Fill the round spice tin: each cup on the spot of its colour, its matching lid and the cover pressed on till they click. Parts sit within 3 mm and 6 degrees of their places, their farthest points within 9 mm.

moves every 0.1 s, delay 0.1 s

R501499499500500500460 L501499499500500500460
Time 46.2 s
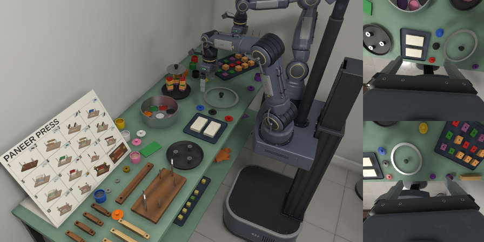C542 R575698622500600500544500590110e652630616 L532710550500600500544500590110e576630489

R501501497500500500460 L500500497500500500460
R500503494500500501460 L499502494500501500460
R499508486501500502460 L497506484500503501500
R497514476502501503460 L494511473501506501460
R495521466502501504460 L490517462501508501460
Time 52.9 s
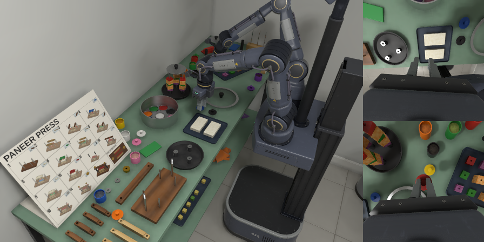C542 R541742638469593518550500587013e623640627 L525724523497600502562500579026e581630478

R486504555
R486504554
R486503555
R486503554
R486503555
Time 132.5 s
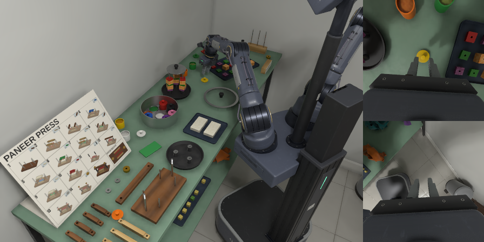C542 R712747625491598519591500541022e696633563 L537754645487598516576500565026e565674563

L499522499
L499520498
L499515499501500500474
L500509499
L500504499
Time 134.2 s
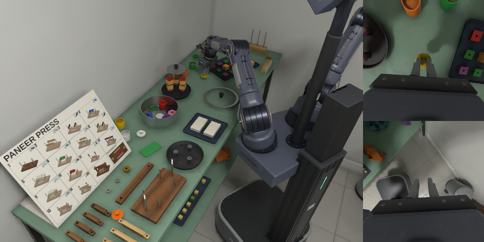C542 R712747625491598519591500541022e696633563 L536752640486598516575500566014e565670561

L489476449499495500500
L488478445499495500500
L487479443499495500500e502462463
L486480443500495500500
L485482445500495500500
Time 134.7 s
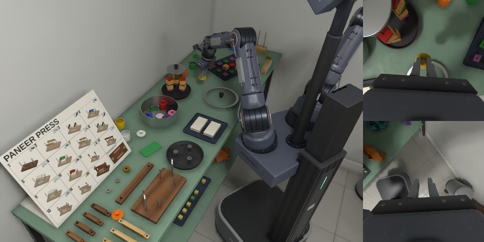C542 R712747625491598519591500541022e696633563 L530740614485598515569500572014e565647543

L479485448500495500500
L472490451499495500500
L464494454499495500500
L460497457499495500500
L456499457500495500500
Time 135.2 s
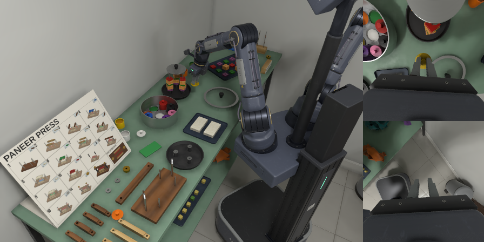C542 R712747625491598519591500541022e696634563 L516735589484598513563500578014e561636526

L455499458500495500500
L455499458500495500500
L455499458500495500500
L456500458500495501500
L456500459500495501500
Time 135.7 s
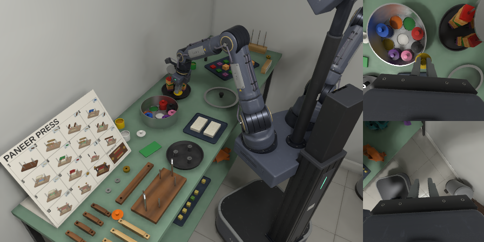C542 R712747625491598519591500541022e696634563 L494735567483598512556500583014e551634515

L457499460500495500500
L456500460500494500500
L454502463500494500500
L452504469500495500500
L450508477500496500500
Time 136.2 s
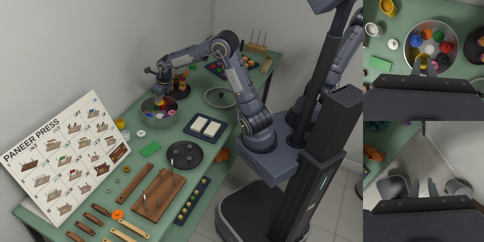C542 R712747625491598519591500541022e696634563 L470735548482598510547500588014e541637509

L447511484500495501500
L445513488500495501500
L444514491500495501500
L444514492500495501500
L444514492500495500500
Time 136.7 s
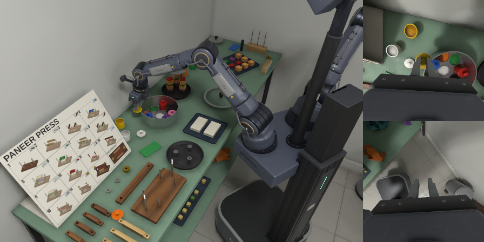C542 R712747625491598519591500541022e696634563 L442742541481598508540500592014e524650514

L452512493501496500500
L460510494501496501500
L474505496
L487502498500499501500
L496500499
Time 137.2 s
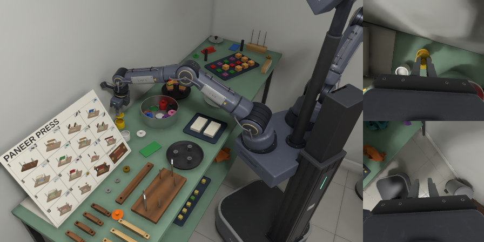C542 R711746625491598519591500541022e696633563 L422747538481598507534500594014e508672515

hold
hold
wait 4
L501498500
hold
hold
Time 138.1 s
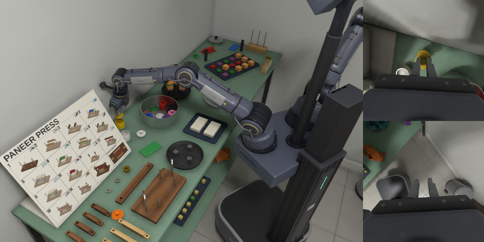C542 R712746625491598519591500541022e696633563 L422747538480598507534500594014e508673515

hold
L500507500
L500514501
L500519501
L500517500
L500513499
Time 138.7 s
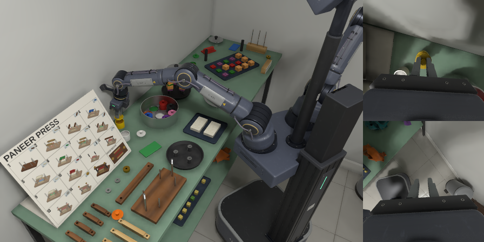C542 R712746625491598519591500541022e696633563 L421752538481598507534500594014e507676516

L500511499
L501510499
L502511499
L502512499e500505505
L503517499
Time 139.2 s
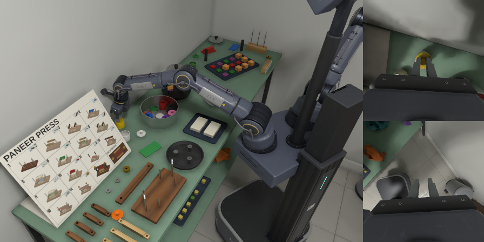C542 R712746625491598519591500541022e696633563 L421757538480598507534500594014e506678516

L503522498
L504525498
hold
hold
L504522498
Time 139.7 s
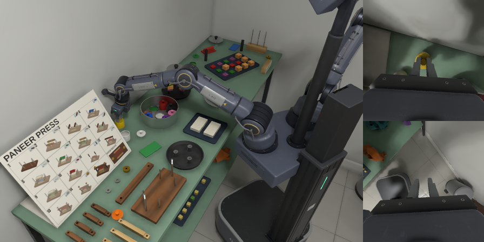C542 R712747625491598519591501541022e696633563 L421758538477597508534500594014e506678517

L504517498
L504506498
L505491498
L506473498
L506455499500499500500
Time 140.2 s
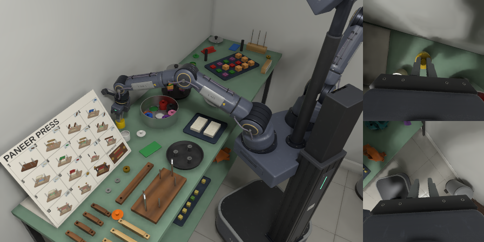C542 R711747625491598519591500541022e696634563 L422756538480598507534500594014e507677517

L515455500500496500500
L525464501500494500500
L537474501500492500500
L546482501500490500500
L551489501500489500500
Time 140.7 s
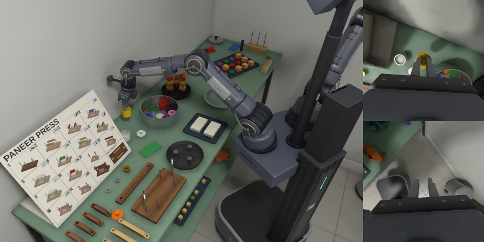C542 R712746625491598519591500541022e696633563 L434738539479598505525500597014e517660517

L552493502500489499500
L552498502500489499500
L551500502500489499500
L543501501500491500500e529482502
L533501500500493500500e522488503
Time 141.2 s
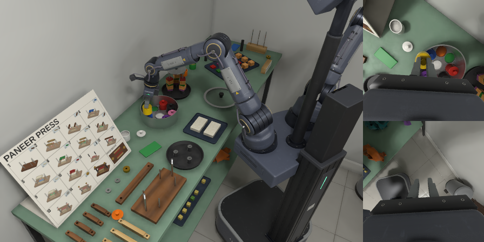C542 R712746625491598519591500541022e696633563 L460736540479598502505500600014e535642516

L522501501500495500500e514493502
L511500500e506497500
L504501499500499499500e501500500
hold
hold
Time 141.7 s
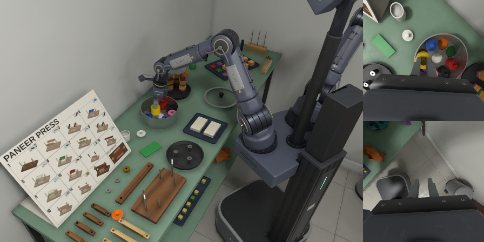C542 R712747625491598519591500541022e696634563 L468736540479598500499500600014e542638516

hold
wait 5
L500508499
L500518500
L500527500
L500530500
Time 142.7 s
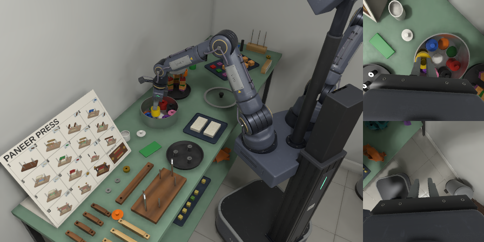C542 R712747625491598519591500541022e696634563 L468740541480598500499500600014e541640517

L501530499
L501525499
L500519499
L500513499
L500508499
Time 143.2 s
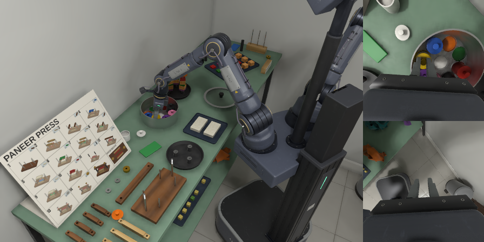C542 R712747625491598519591500541022e696634563 L468754541480598500499500600014e536645522

L501506499
hold
hold
L500501499500500500510
L500501499500500500508
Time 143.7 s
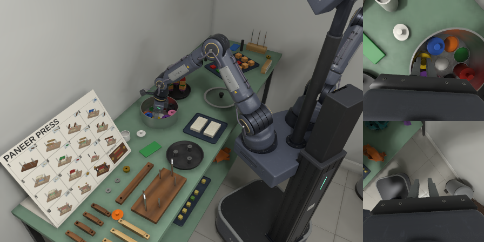C542 R712747625491598519591500541022e696634563 L468757541479598500499500600014e535646523

hold
hold
hold
hold
hold
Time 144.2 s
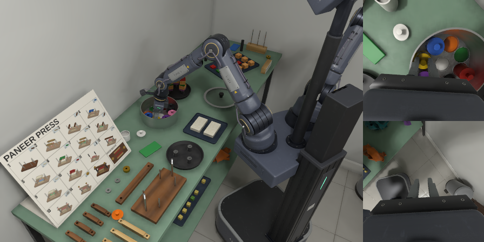C542 R712747625491598519591500541022e696634563 L468757541479598500499500600022e535646523

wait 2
L501498499
L501493499500500500504
L500483499
L499473498
L496469495500500501500
L491471491500500502500
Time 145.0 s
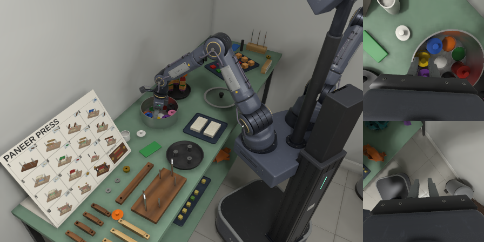C542 R712747625491598519591500541022e696634563 L468751541479598500499500600026e537643521

L484483484500500504500
L478496477500500505500
L473510472500500507500
L471518471500500507500
L474521473500500507500
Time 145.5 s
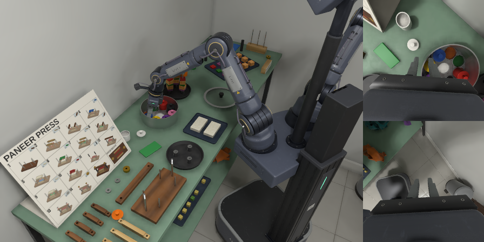C542 R712747625491598519591500541022e696634563 L459745532472596500499500600026e536642516

L480517479500500506500
L488511487
L494505493500500502500
L498502497
hold
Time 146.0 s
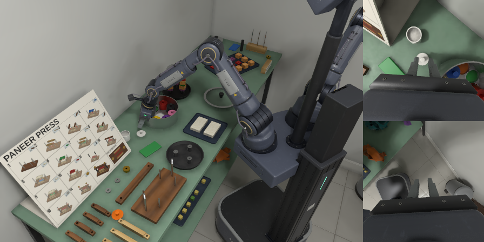C542 R712746625491598519591500541022e696634563 L450752523464593500499500600026e529646514

hold
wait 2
L500507499
L501515499
L501521498
L501522498
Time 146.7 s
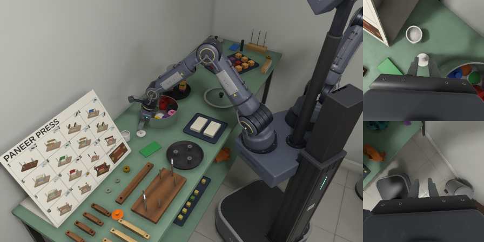C542 R712747625491598519591500541022e696634563 L450756523464593500499500600026e528648515

L501519499
L500514499500500500474
L500509500
L500504499
hold
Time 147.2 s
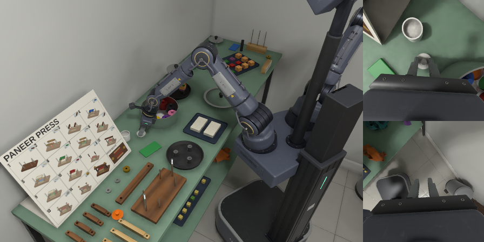C542 R712747625491598519591500541022e696634563 L450764523464593499499500600022e524652517

L501500499
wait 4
L501497499
L500493499
L499484499
L496476498
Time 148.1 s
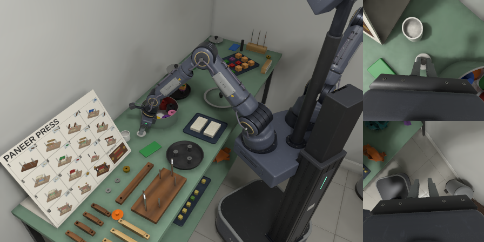C542 R712747625491598519591500541022e696634563 L450764523464593500499500600013e524652517

L490469495
L483469492
L474474488
L468482486
L469489486
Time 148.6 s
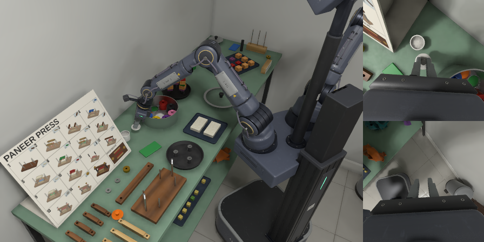C542 R712747625491598519591500541022e696634563 L443750520464593500499500600013e526648512

L474493488
L484497492
L492498496
L497499498
L499499499
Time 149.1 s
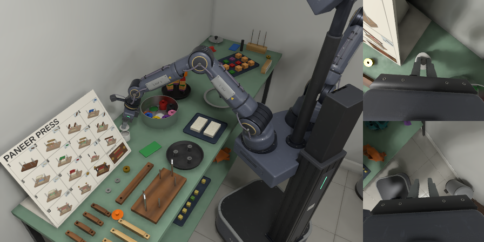C542 R712746625491598519591500541022e696634563 L432747515464593499499500600013e520652509

hold
hold
hold
L501507499
L500514499
L500518499
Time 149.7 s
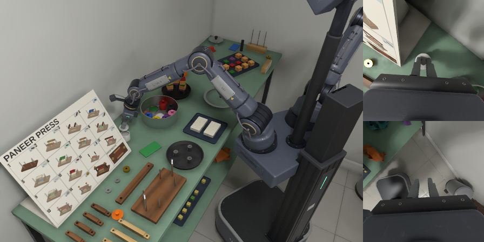C542 R712746625491598519591500541022e696634563 L431748515464593500499500600013e520653509

L500517499
L501514499
L501511499
L501509499
L501510499
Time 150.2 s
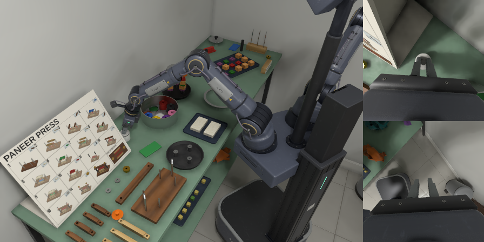C542 R712746625491598519591500541022e696634563 L431756515464593499499500600013e517657510

L502512499
L503517499
L503520499
L504523499
L504524499
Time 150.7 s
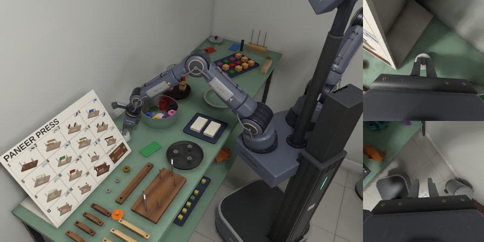C542 R712747625491598519591501541022e696633563 L431757515461592500499500600013e516657511

hold
hold
R494497499 L504520499
R488497499 L504514499
R477495497 L504500499
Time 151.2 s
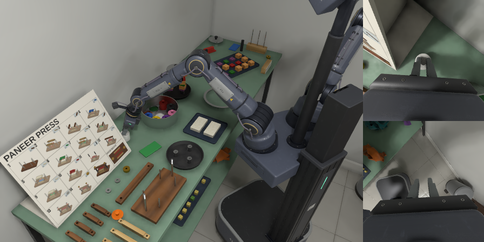C542 R712747625491598519591501541022e695633563 L431757515461592500499500600013e516657511

R466494496 L505484500
R456493494 L507466505
R450493493 L512455511
R445494492 L522459521
R443495493 L529469529
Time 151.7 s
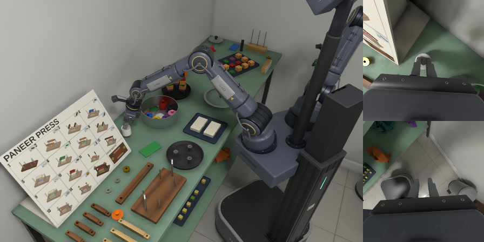C542 R693744623491598519591500541022e691630558 L434747517464593500499500600013e522651510

R444499493500500500500 L534479536e530482516
R445503493 L537486539
R445506493 L539490541
R447507493 L540492542
R454506493 L539495541
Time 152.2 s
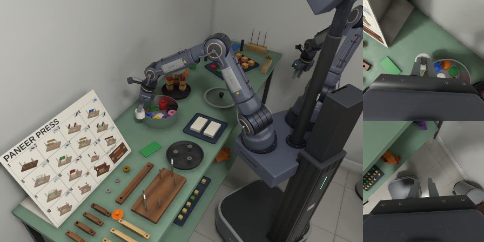C542 R664744619492598519591499542022e690630558 L451736536464593500499500600013e537641517

R463505494 L538499540
R477504496 L533502534
R488502498 L527503527
R496500499 L518502517
L510501509
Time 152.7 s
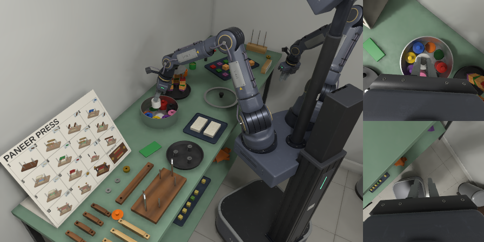C542 R647747617492598519591499541022e691633567 L469736555464593499499500600013e549639525

R500500499 L504500503
hold
hold
hold
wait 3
R501500499
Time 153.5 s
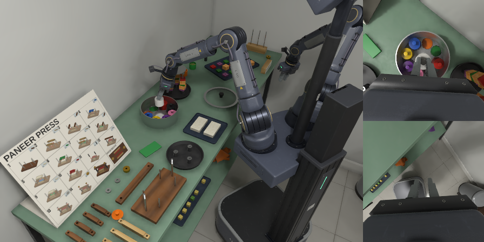C542 R647747617492598519591500541022e691633567 L471736558464593499499500600013e551639526

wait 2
R501499499
hold
L501501499
L500508499
L500517500
L500526500
L500531499
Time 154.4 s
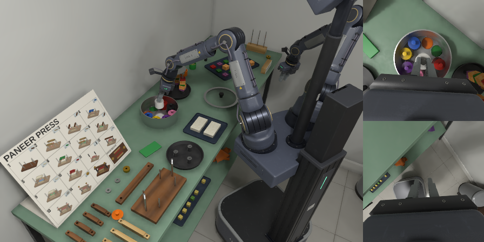C542 R647747617492598519591500541022e691633567 L471741558464593500499500600013e550641528

L500530499
L501526499
L501519499
L501512499
L500508499
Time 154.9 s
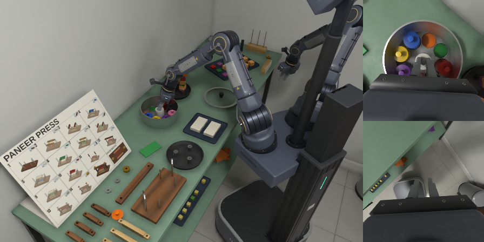C542 R647747617492598519591500541022e691633567 L471754558464593499499500600013e546646534

L500506499
hold
hold
hold
L501501500500500500510
L501501500500500500509
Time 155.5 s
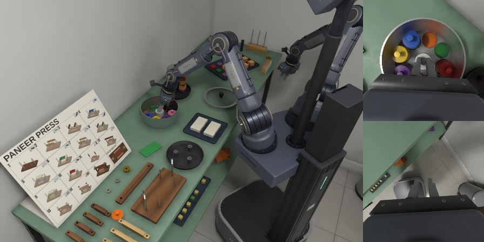C542 R647747617492598519591500541022e691633567 L471756558464593499499500600013e545648535

hold
hold
hold
L500501499
hold
hold
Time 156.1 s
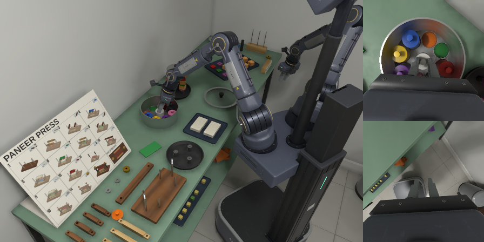C542 R647747617492598519591500541022e691633567 L471756558464593499499500600022e545648535

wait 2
L500497499
L500492499500500500504
L500479499
L500469497
L499464490500498500500
L496466481500495500500
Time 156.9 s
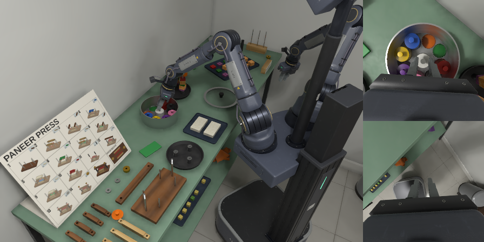C542 R647747617492598519591500541022e691633567 L471749558464593500499500600026e547644532

L493474468500492500500
L490486457500489500500
L489495448500487500500
L488499444500485500500
L487501442500485500500
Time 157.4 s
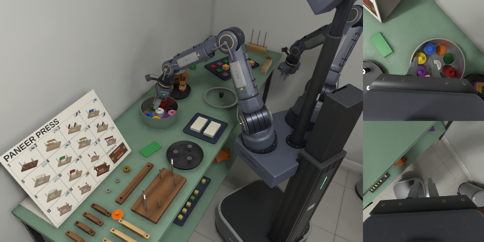C542 R647747617492598519591500541022e691633567 L467738540464593494484500599026e548638522

L487501443500485500500
L488500443500485500500
L489500443500485500500
L489500442500485500500
L488500443500485500500
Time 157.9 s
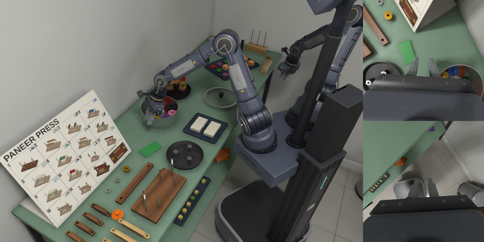C542 R647747617492598519591500541022e691633567 L461739511467593485458500591026e543637515

L488500443500485500500
L488501443500485500500
L488503444500485500500
L489505444499485500500
L489507443499485500500
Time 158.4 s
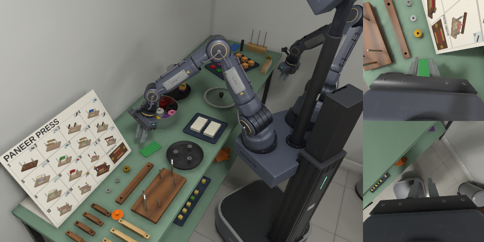C542 R647747617492598519591500541022e691633567 L455740482473594477436500576026e534640508

L488508444500485501500
L489509445500485501500
L489509444500485500500
L489509444500485500500
L489509445500486500500
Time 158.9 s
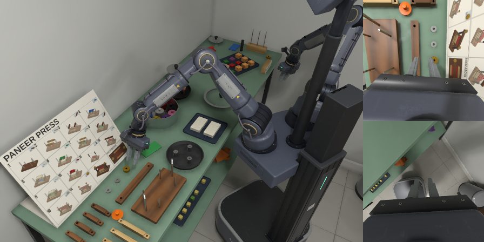C542 R647747617492598519591500541022e691633567 L449744453480593470417500556026e521649501

L489509445500486500500
L489509445500485501500
L490509445500485501500
L490508446500486500500
L491507453500488500500
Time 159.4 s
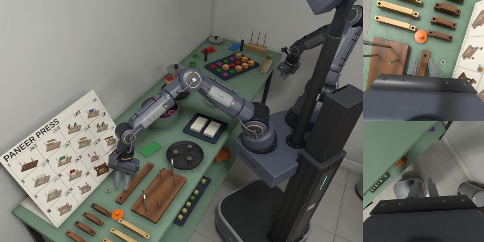C542 R647747617492598519591500541022e691633567 L443749425488593466405500533026e507665489

L493506463500490501500
L496503476499493501500
L499501485499496501500
L500500494
hold
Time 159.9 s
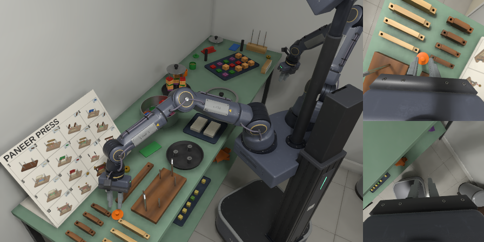C542 R647747617492598519591500541022e691633567 L439753408494593465401500517026e501678477

L501499500500500500500
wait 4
L501498500
L501497500
hold
hold
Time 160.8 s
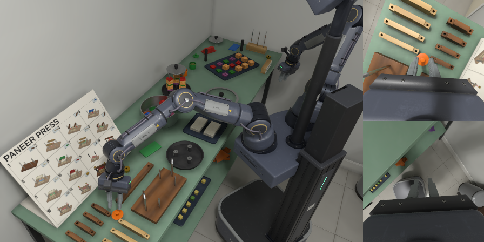C542 R647747617492598519591500541022e691633567 L439752408494593465401500517026e501678476

L502499500
hold
L502503500
L502510500
L502517500
L502521499
L502521499
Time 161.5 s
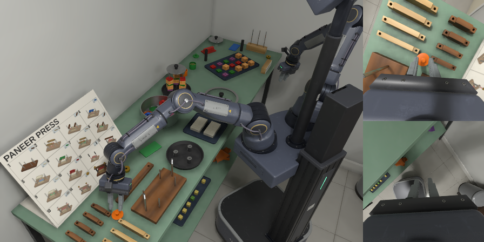C542 R647747617492598519591500541022e691633567 L439756408494593465401500517026e501679477

L502517500
L501511500500500500474e497509502
L501505500
L501501500
hold
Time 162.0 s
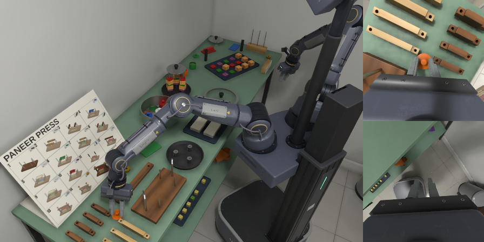C542 R647747617492598519591500541022e691633567 L440764408494593465401500517019e499684477

hold
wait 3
L501496500
L501490501
L501478503
L502469507500502500500
